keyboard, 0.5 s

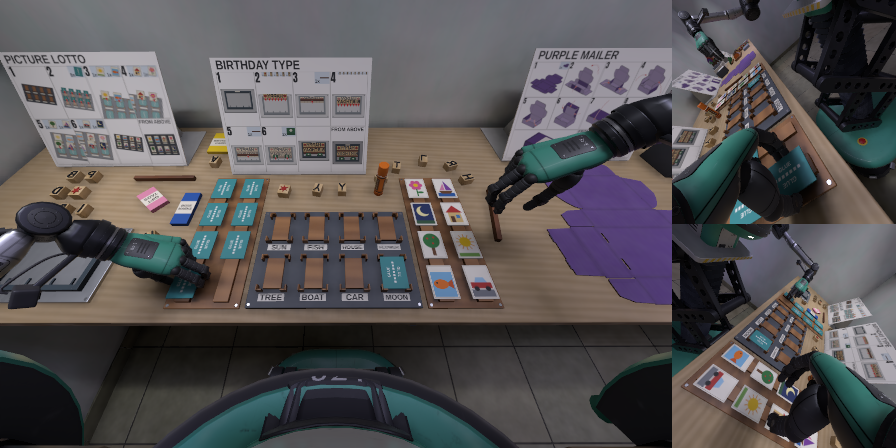R 334 324 270, 0 100 1, -100 0 0, 44, tips 15 17 124, 24 76 125, 6 77 125, -10 40 67, -21 39 59. L -325 465 176, 1 100 0, -100 1 0, 52, tips 15 -12 124, 23 -79 125, 7 -79 125, -10 -40 62, -21 -39 56. Base. Head 0 48. Camera 494, 0 82 57, 100 0 0

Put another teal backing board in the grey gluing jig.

L> d76 r24 w4 x15 ring 0 -1 -2 little -1 -1 -3
